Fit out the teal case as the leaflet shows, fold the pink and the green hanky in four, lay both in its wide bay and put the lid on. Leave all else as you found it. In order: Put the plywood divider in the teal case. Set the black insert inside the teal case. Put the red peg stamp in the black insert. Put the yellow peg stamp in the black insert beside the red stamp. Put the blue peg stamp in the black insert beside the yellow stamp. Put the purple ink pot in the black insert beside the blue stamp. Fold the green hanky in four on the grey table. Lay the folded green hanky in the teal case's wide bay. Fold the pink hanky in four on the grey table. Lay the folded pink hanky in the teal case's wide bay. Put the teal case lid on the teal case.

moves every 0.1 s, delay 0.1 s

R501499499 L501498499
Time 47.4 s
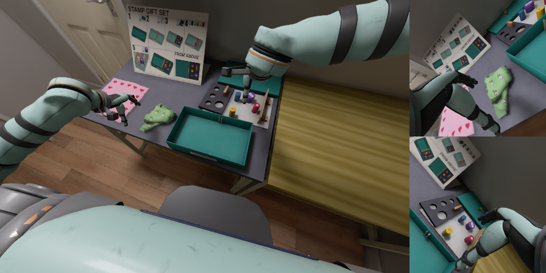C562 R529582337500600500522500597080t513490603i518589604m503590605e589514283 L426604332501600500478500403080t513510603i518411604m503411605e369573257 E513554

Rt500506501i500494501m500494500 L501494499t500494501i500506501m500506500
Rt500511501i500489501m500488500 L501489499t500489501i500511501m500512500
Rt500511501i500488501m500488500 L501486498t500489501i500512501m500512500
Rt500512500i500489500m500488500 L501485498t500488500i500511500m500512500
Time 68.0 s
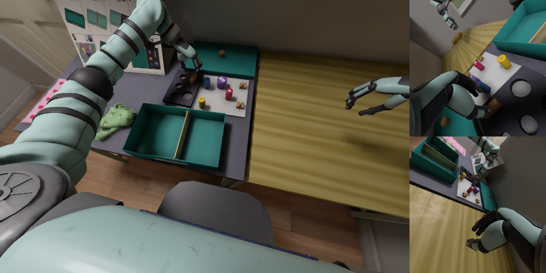C566 R594581303500600500433500574017t513525605i518555605m504555606e630536216 L479600368500600500404500529030t512482604i518439605m504439605e421565315 E513554

hold
hold
R500498498
L500503499
L499508499
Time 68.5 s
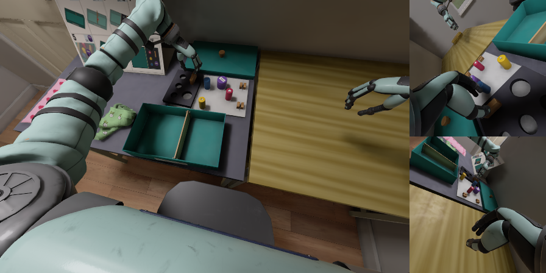C566 R594581303500600500433500574017t513525605i518555605m504555606e630536216 L479600368500600500404500529030t512482604i518439605m504439605e421565315 E513554

L499514499
L499518499
L500517499
L500514499
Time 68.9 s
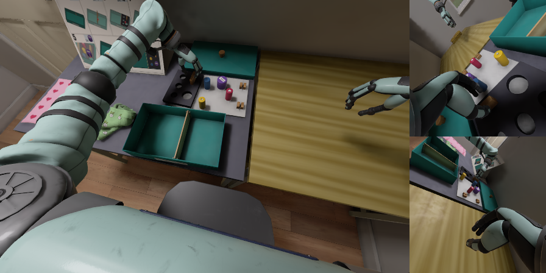C566 R594581303500600500433500574017t513525605i518555605m504555606e630536216 L479606368500600500404500529030t512482604i518439605m504439605e422568314 E513554

L499509499
L499505498
hold
hold
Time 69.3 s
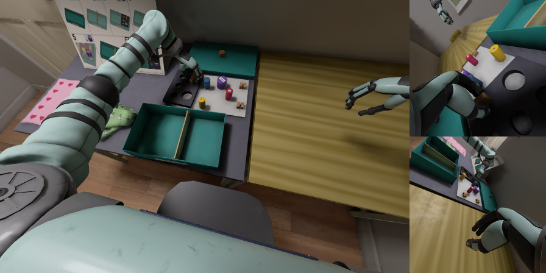C566 R594581303500600500433500574017t513525605i518555605m504555606e630536216 L479612368500600500404500529030t512482604i518439605m504439605e423571313 E513554

hold
Lt501488500i500509501m500510501
Lt502482499m500511500
Li500511500m500512499
L499499499i500513497m500512497
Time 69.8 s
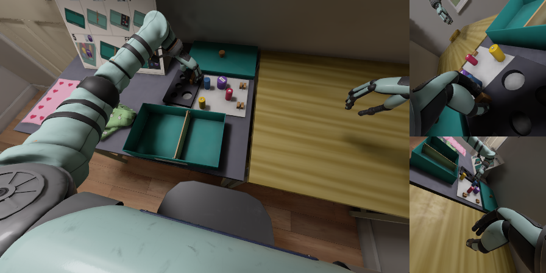C566 R594581303500600500433500574017t513525605i518555605m504555606e630536216 L479612368500600500404500529015t513473605i518445606m504446606e423571313 E513554

Lt501488497i499516495m500514495
Lt501482495i499518493
Lt502475491i499517492m501511495
Lt502471489i498517492
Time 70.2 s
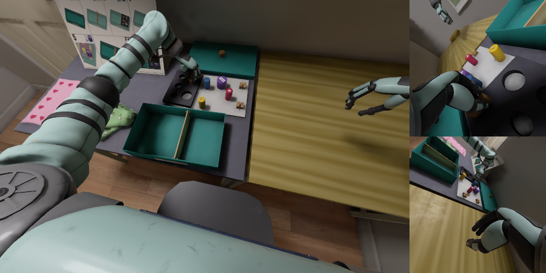C566 R594581303500600500433500574017t513525605i518555605m504555606e630536217 L479612368500600500404500529007t513472606i518452606m503452605e423571313 E513554

Lt501470488
Lt499469487i493516492
hold
hold
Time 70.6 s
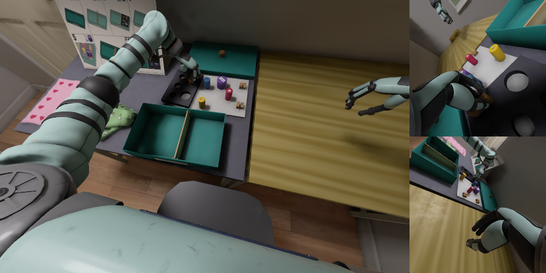C566 R594581303500600500433500574017t513525605i518555605m504555606e630536217 L479612368500600500404500529007t514473606i523454605m504453605e423571313 E513554

L500494499
L500488499499500501500
L499479499499500502500
L500472498500500502500
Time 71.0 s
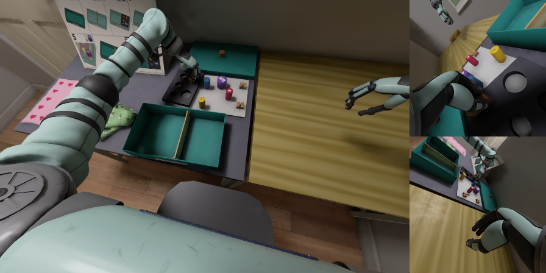C566 R594581303500600500433500574017t513525605i518555605m504555606e630536216 L479610368499600500404499529007t512472606i518453605m503452606e423570314 E513554

L500466497500500503500t500485494i498510496
L501465494499500503500t501479490i498514493
L504472486499499503500t502475488i499517491
L508480475t503469485i500517491
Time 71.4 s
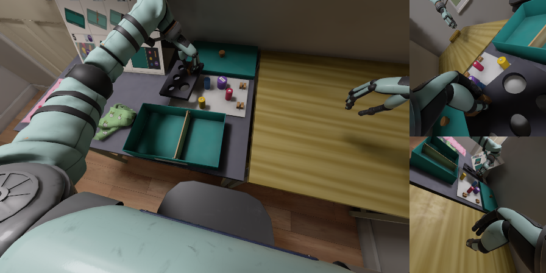C566 R594581303500600500433500574017t513525605i518555605m504555606e630535216 L479597367495600499404496529008t512474606i517454605m503453605e422563315 E513554

L511488463500498501500t504466483i501517491
L513494454499497500500i502516492
L515498451499497500500
L516499450499498500500
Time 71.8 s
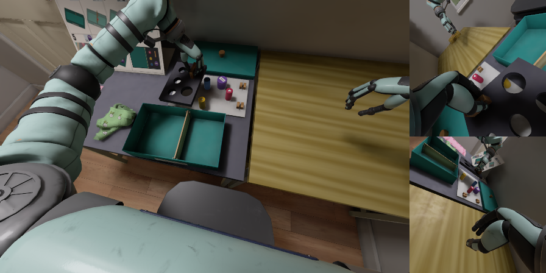C566 R594581303500600500433500574017t513525605i518555605m504555606e630536216 L484591352493600499404493526007t511473605i516454604m503453605e414563313 E513554

L516499450499498500500
L516499450499497499500
L515499450499497499500
L515500450499498500500
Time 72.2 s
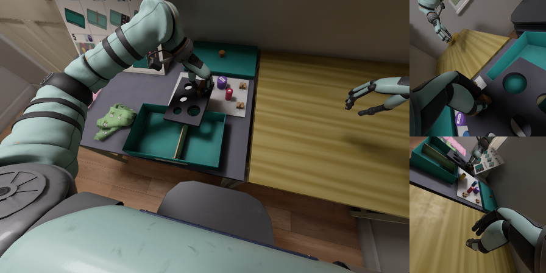C566 R594581303500600500433500574017t513525605i518555605m504555606e630536216 L491591330493600499403493522007t512473605i517454604m503453605e408565310 E513554

L515499452500498500500e505506500
L514499457500498499500
L510499468
L506499480499499500500
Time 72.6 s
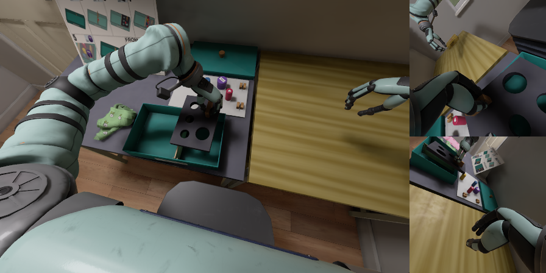C566 R594581303500600500433500574017t513525605i518555605m504555606e630536217 L498592310493600499402494519007t512473605i517454604m503453605e409567310 E513554

L503498490
L500498496
hold
hold
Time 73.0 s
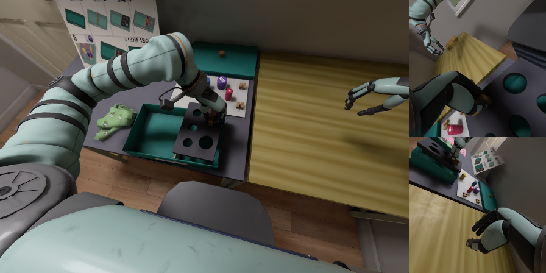C566 R594581303500600500433500574017t513525605i518555605m504555606e630536217 L500592305493600498402494518007t512473605i517454604m503453605e410567310 E513554

L500500499500499501500
L501502498501498502500
L501505497502497503500
L501507497503496504500
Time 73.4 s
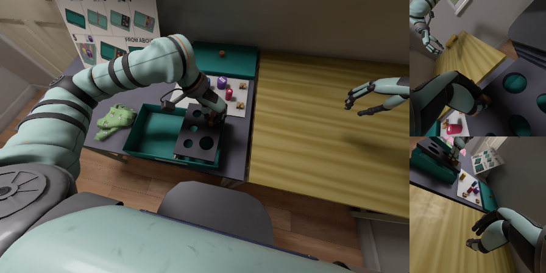C566 R594581303500600500433500574017t513525605i518555605m504555606e630536217 L500593304492600498402492516007t512473605i517454604m503453605e411567311 E513554

L501507497
L500507497501499501500
L499505497500499501500
L500503497499500501500
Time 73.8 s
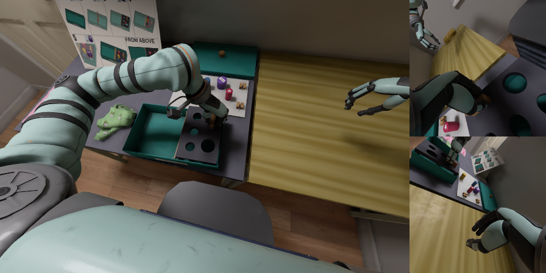C566 R594581303500600500433500574017t513525605i518555605m504555606e630536217 L500597304488599501401488512007t512473605i517454604m503453605e412568311 E513554

L501503498498500500500
L501505499497500500500
L501507500498500501500
L500508500499500501500
